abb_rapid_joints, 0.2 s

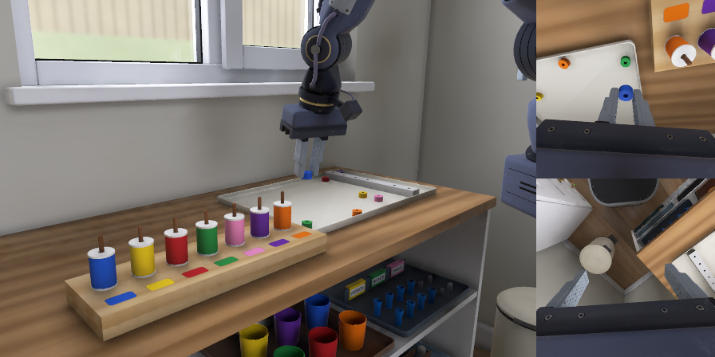R joints -45 27 -9 101 -13 64 43, 377 -9 292, 0 0 -100, 0 100 0, 110. L joints 81 17 19 117 -9 18 -37, 254 532 120, 24 9 -97, -36 93 -1, 20. Torso joints 541. Base. Camera -527 665 289, 97 -8 -23, -8 -100 0
T_ROB_R: MoveAbsJ [-44.6,27.4,-9.3,101.3,-13.2,64.3,42.9], vmax, fine, tool0;
T_ROB_R: g_MoveTo 110.0;
T_ROB_L: MoveAbsJ [80.6,16.8,18.6,117.2,-9.5,18.4,-37.4], vmax, fine, tool0;
T_ROB_L: g_MoveTo 19.9;
Set_torso [540.7];
Set_base [0.0,0.0,0.0];

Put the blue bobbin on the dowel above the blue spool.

T_ROB_L: MoveAbsJ [86.5,16.8,18.0,113.4,-5.0,20.3,-38.3], vmax, fine, tool0;
T_ROB_L: g_MoveTo 16.0;
Set_base [0.0,0.1,0.0];
